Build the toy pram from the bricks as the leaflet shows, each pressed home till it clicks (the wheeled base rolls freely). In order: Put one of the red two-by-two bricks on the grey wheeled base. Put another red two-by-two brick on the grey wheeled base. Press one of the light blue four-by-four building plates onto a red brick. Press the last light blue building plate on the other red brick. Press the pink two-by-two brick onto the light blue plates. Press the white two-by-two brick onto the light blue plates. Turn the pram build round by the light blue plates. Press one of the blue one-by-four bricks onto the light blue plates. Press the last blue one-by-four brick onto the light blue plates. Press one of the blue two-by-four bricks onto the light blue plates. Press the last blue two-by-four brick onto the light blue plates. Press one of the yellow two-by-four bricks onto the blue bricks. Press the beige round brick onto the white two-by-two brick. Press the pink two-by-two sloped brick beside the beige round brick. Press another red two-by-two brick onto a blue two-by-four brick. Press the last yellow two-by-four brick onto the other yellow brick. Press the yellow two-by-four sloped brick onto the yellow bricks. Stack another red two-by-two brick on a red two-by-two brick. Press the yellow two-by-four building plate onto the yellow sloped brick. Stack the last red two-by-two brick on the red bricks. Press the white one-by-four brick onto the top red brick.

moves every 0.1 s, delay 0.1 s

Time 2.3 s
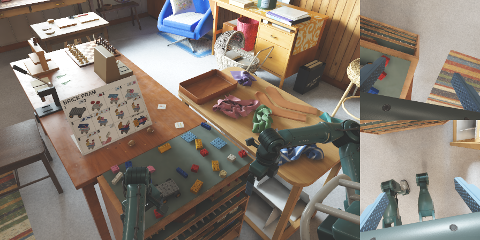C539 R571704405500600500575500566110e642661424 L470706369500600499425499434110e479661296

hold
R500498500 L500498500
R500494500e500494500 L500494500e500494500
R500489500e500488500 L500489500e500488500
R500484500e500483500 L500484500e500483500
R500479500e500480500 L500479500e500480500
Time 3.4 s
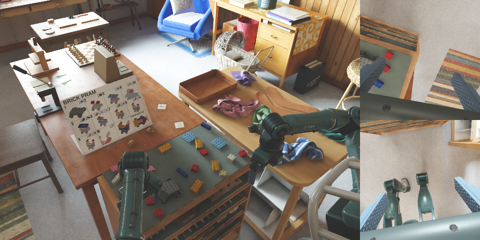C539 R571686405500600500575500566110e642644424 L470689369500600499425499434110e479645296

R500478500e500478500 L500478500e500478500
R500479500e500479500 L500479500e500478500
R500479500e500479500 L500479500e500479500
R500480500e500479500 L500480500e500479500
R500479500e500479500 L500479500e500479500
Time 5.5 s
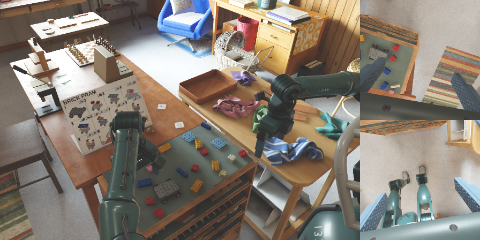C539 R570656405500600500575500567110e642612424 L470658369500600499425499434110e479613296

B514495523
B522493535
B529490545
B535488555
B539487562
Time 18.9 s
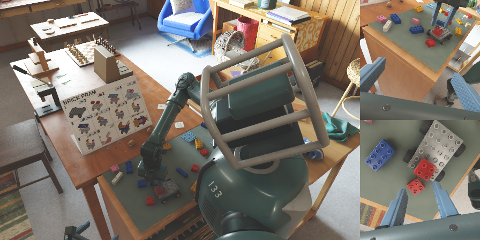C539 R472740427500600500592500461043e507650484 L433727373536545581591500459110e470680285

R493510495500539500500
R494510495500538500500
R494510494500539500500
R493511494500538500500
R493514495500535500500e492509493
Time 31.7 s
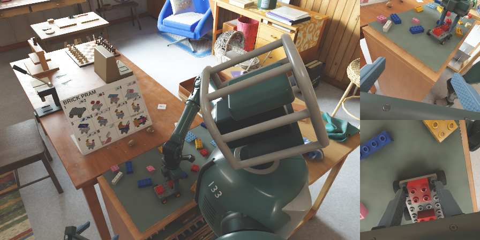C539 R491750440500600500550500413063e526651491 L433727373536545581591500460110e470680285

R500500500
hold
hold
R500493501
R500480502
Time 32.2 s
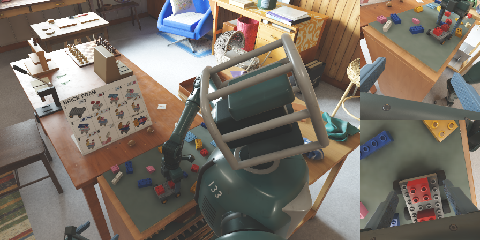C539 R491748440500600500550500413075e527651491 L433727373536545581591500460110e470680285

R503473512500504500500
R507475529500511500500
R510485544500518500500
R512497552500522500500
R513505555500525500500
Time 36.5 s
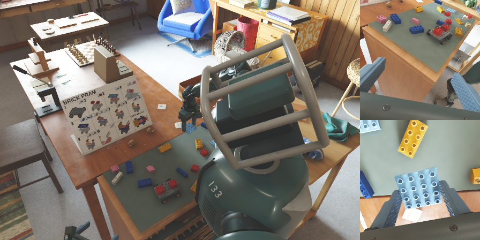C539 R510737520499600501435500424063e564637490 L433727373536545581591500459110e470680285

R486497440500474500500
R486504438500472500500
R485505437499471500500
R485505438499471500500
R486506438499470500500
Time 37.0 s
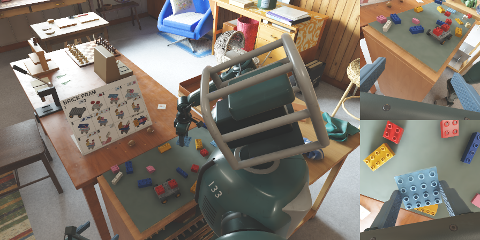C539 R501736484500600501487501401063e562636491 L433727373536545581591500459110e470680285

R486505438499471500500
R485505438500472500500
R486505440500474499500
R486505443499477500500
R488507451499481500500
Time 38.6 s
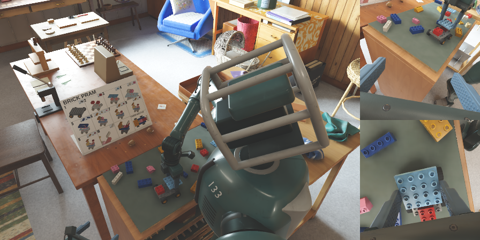C539 R491744440499600500550500413063e530651491 L433727373536546581591500460110e470680285

hold
hold
hold
R501504501
R501508500
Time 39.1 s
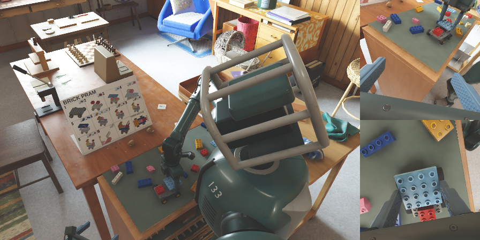C539 R491745439499600500550500413063e530651491 L433727373536545581591500460110e470680285

R501510500
R501509500
hold
hold
R502505501
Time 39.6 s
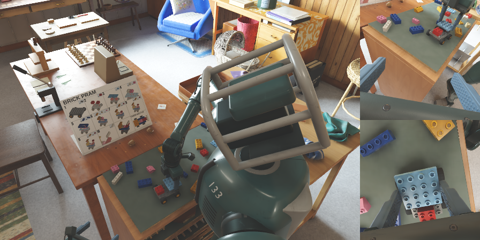C539 R491746439498600500550501413063e529652491 L433727372536545581591500460110e470680285

R502501501
hold
R500500500
hold
hold
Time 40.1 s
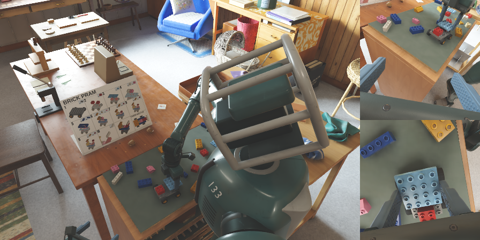C539 R491746440499600500550500413063e530652491 L433727373536545581591500459110e470681285

R500500500500500500512
hold
hold
hold
R500493501
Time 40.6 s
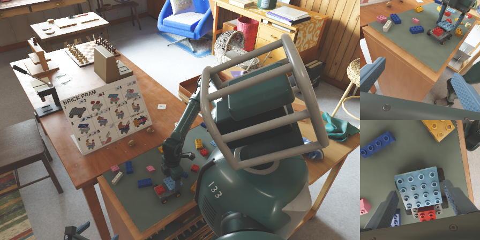C539 R491746440499600500550500413075e530652491 L433727373536546581591500460110e470680285

R502479502
R508473513
R518477529500498500500
R529488541500497499500
R537500544500496499500
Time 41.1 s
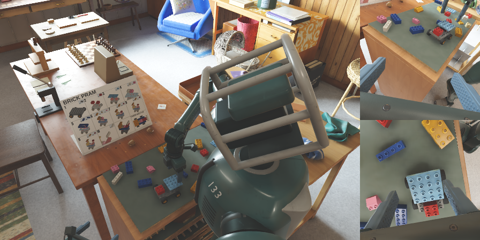C539 R499736451499600500552500415075e548643493 L433727373536545581591500459110e470680285

R540507544500496500500
R540509545500496500500
R539510547500496500500e536479488
R538510547500496500500e530483488
R537509547500496500500e523486489
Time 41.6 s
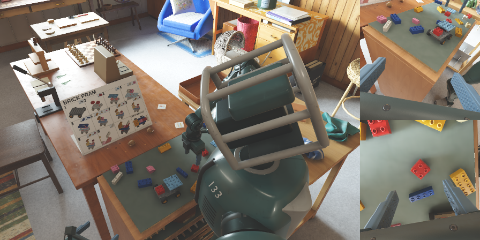C539 R518740473499600499558500418075e570630487 L433727373536545581591500460110e470680285

R538509547501495499500
R538509547501495500500
R538509547500495500500
R537509546500496500500e507501497
R535509543501496500500e507507498
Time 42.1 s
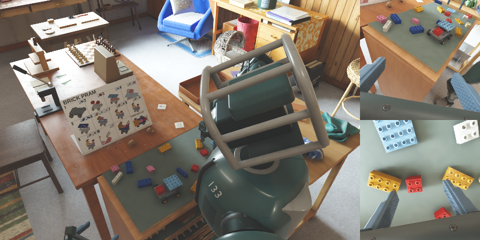C539 R539744499500600499564500423075e576626484 L433727373536545581591500460110e470680285

R529510537501497500500e506511499
R523512529501498499500e503514501
R514512518500498499500
R506510508
R501506502
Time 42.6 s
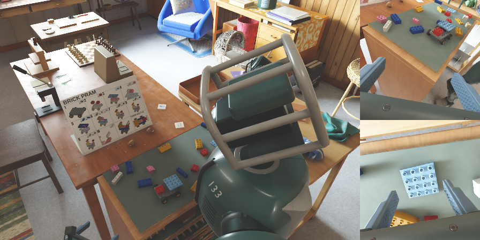C539 R551750514500600500567500426075e577632485 L433727373536546581591500460110e470680285

hold
hold
R500500499
hold
R500504499
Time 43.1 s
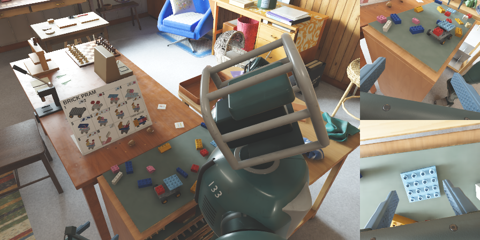C539 R551751514500600500568500426075e577632485 L433727373536546581591500460110e470680285

R500512499
R500516499
R500516499
R500511500
hold
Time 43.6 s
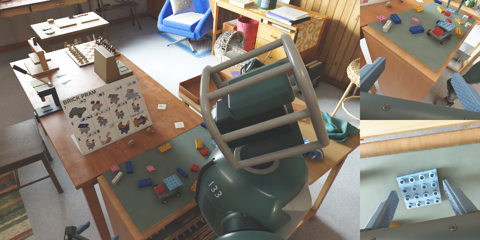C539 R551758514500600500568500426075e572637487 L433727373536546581591500459110e470680285

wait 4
R501500500
hold
hold
hold
R500500500500500500479
hold
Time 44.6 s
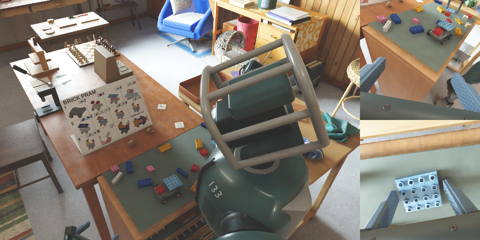C539 R551758514500600500567500426075e572637487 L433727373536545581591500460110e470680285

hold
hold
hold
hold
R498493498
R495480494
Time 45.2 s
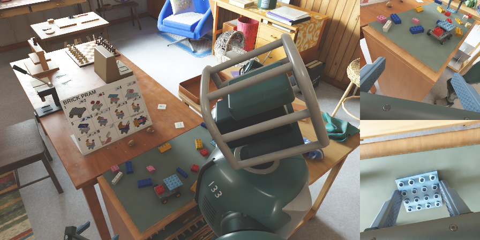C539 R551758514500600500568500426063e573636487 L433727373536546581591500460110e470680285

R487472484500501500500
R475472472500502500500e506477494
R465475462500503500500
R461478457499504500500
R460481455499504500500e498494500
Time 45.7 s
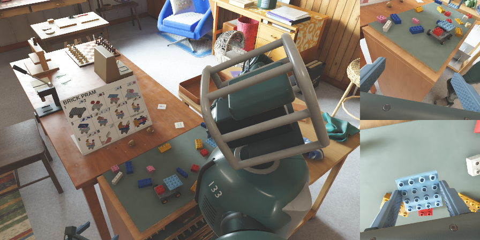C539 R539744500501600500565500424063e574625485 L433727373536545581591500459110e470680285

R460483456500504501500e496501502
R460484456500504501500e494507504
R460487454499504500500
R458490454499504500500
R458492454500504500500
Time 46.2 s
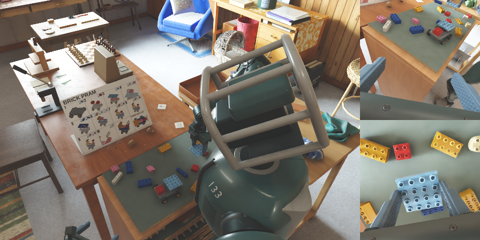C539 R515735473500600500559500419063e568630488 L433727373536545581591500459110e470681285

R459495454500504500500
R459498454499504500500
R459501455499504500500
R458504454500504500500
R459505455500503500500
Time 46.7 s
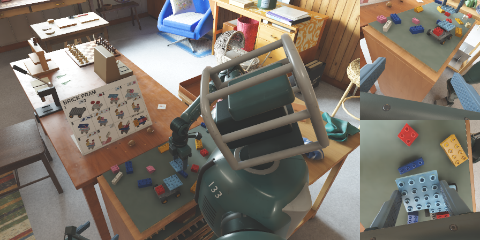C539 R493735448500600500553500415063e542645493 L433727373536546581591500460110e470681285

R461506457500503501500e440524491
R469510465e449520487
R478517476500501500500
R489519486499501500500
R495514495
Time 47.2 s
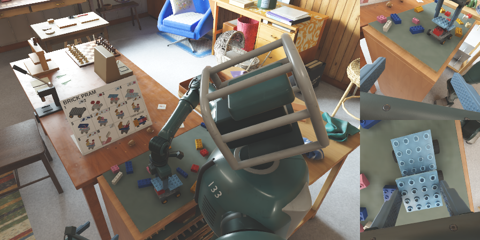C539 R478741432500600500550500413063e518656487 L433727373536545581591500460110e470680285

R499507500
R501503500
hold
R500500500
hold
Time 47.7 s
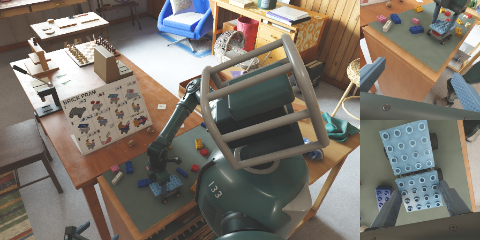C539 R478744432500600500550500413063e518657487 L433727373536545581591500460110e470680285

hold
hold
R499500500
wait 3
R501501501
R503502502
R503502502
R502502501
R502502501
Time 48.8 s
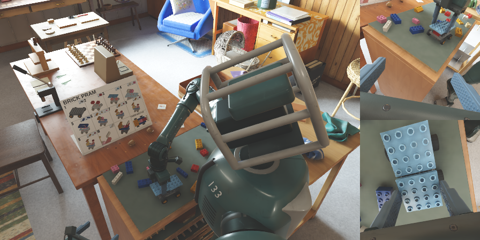C539 R478744432499600500550500413063e519657487 L433727373536546581591500460110e470680285

R501503501
hold
hold
hold
hold
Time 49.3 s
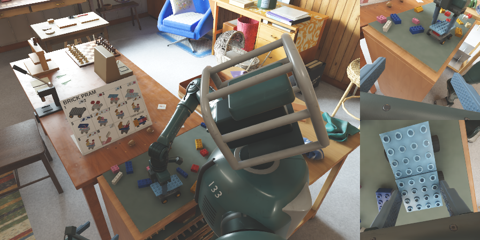C539 R479745433500600500550500413063e519657487 L433727373536545581591500460110e470680285

R500504499
R501507499
R502509500
R503510500
hold
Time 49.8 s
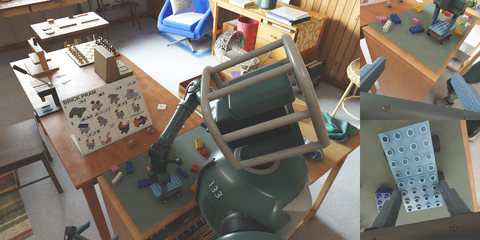C539 R478746432499600500550501413063e519658487 L433727373536545581591500460110e470680285

hold
R502504500
R501501500
R500500500
hold
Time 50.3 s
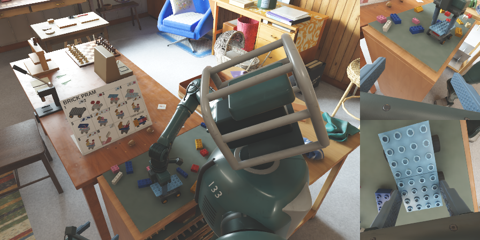C539 R479746433499600500550500413063e519658487 L433727373536545581591500459110e470680285

hold
hold
hold
R501500500500500499511
hold
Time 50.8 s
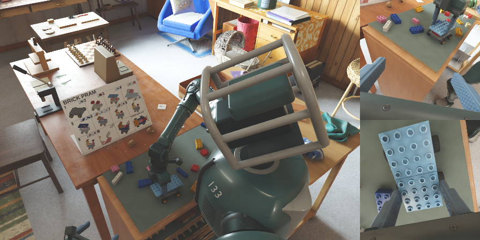C539 R479746433500600500550500413064e519658487 L433727373536545581591500459110e470680285

hold
hold
R499498500
R498487500
R496475502500501500500
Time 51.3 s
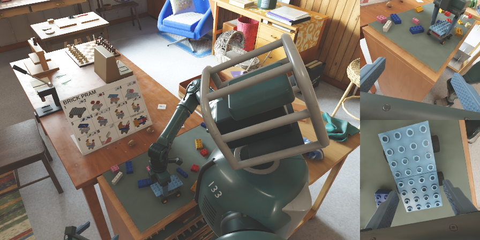C539 R478744433500600500550500413074e519657487 L433727373536546581591500460110e470680285

R486469510500510500500
R473470518500519500500
R462479524500526500500
R455488528500531500500
R454497529500533500500
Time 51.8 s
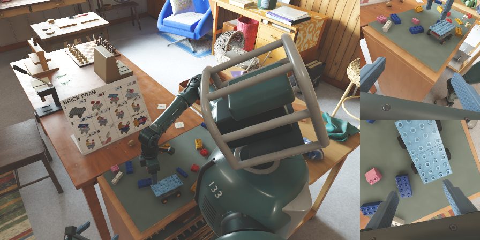C539 R465731441500600500521500402074e518653488 L433727373536545581591500460110e470680285

R454502529500534500500e480502492
R456508528500534500500e478504490
R457513527501534500500e475507487
R458519527501534500500
R458523526500533501500
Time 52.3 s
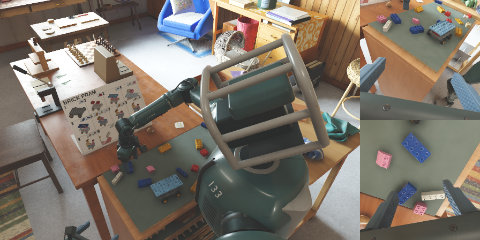C539 R441735456501600500457500410074e505657481 L433727373536546581591500459110e470680285

R461525524500530501500
R465525523501526501500
R473523518501519501500
R481521512501512501500
R490516506501506500500
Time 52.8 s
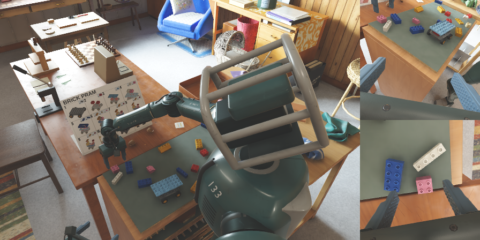C539 R423747468500600499420500439074e491665468 L433727373536546581591500460110e470680285

R497510502501501500500
R500505500
hold
hold
hold
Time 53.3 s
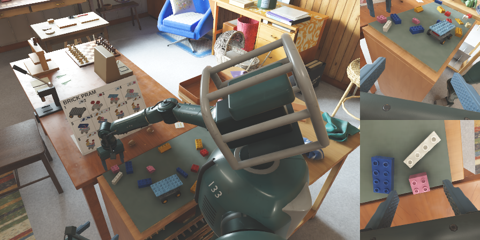C539 R421751469500600500419500442074e490667466 L433727373536545581591500460110e470680285

hold
hold
R501501501
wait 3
R500500499500500500469
hold
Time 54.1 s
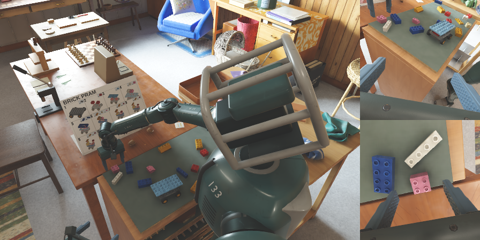C539 R421751469500600500419500442074e490667466 L433727373536545581591500459110e470680285

hold
hold
hold
hold
R499504500
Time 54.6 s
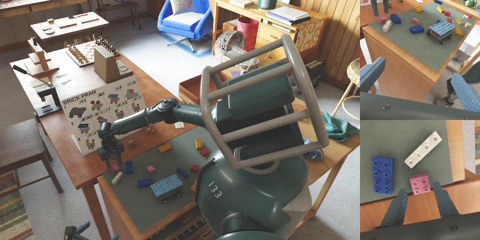C539 R421751469500600500419500442043e490667466 L433727373536545581591500460110e470680285

R499510499
R500514499
R500514499
R500509500
R500504500
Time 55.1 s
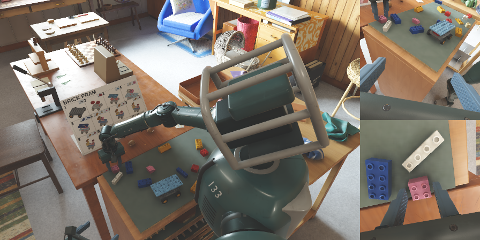C539 R421757468500600500419500442043e489670463 L433727373536546581591500460110e470680285

hold
hold
hold
R500500500500500500479
hold
hold
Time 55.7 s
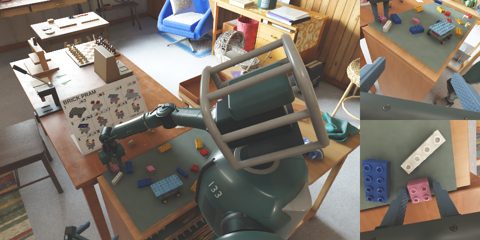C539 R421758468500600500419500442036e489670462 L433727373536546581591500460110e470680285

hold
hold
hold
R500493500
R500480500
R504467498500497500500
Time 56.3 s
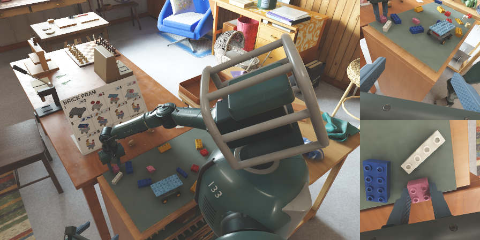C539 R421755468500600500419500442031e490668465 L433727373536545581591500460110e470680285

R511457494500490500500
R523461487500481500500
R537474479500473500500
R546488473499468499500
R548496472499465499500
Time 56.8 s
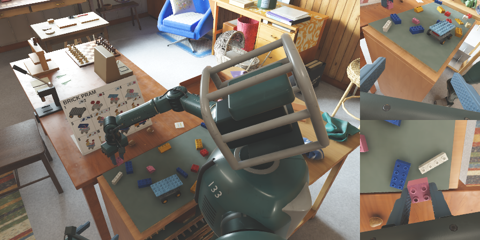C539 R433738461499600501442500419031e504658480 L433727373536545581591500459110e470680285

R548500472500464499500
R547500472500464499500
R548500472500464499500
R548500472500465499500
R547501473500467499500e516493507
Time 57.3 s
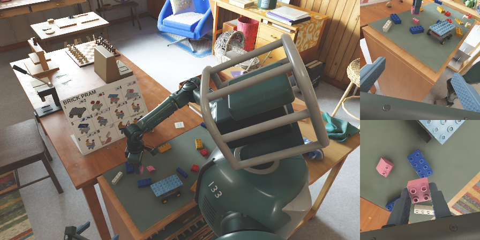C539 R462737445499600501511501401031e518655487 L433727373536545581591500459110e470680285

R545501474500470499500
R539503477499476500500
R531507482499483499500
R519509489500490499500
R508509495
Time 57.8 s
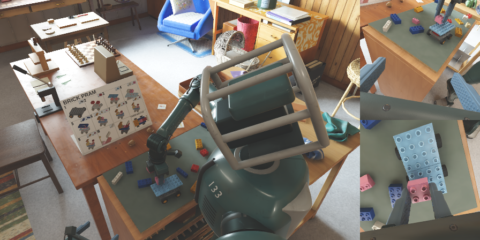C539 R480738435500600500548500412031e522654489 L433727373536545581591500459110e470680285

R501506498500499500500
R500503500
hold
hold
hold
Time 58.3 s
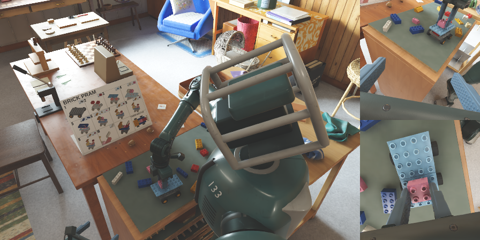C539 R481741434500600500550500413031e522655489 L433727373536545581591500460110e470680285

R501502500
R502503501
R501504501
R500504500
hold
hold
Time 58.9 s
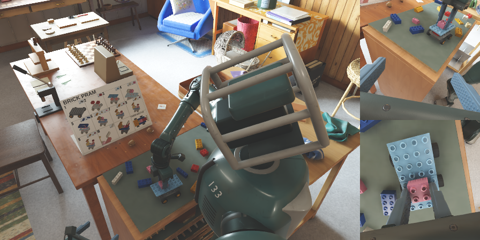C539 R481742434500600500550500413031e522655489 L433727373536545581591500460110e470680285

hold
R501501500
R501499500
R500498500
R499496500
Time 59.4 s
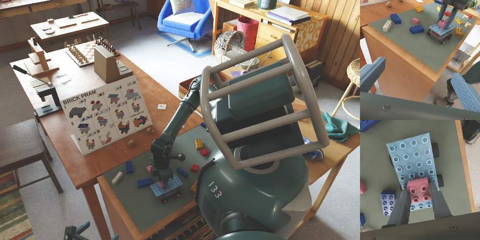C539 R481742434500600500550500413031e522655489 L433727373536545581591500460110e470680285

hold
hold
hold
R500501500
R500502499
R500504499
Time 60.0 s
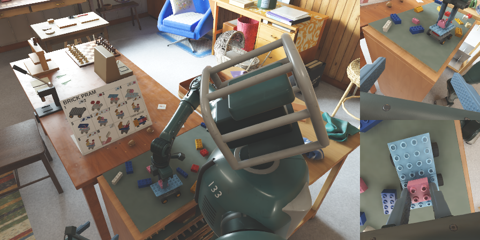C539 R481741434500600500550500413031e522655489 L433727373536545581591500459110e470680285

R500504500
hold
R500501500
hold
hold
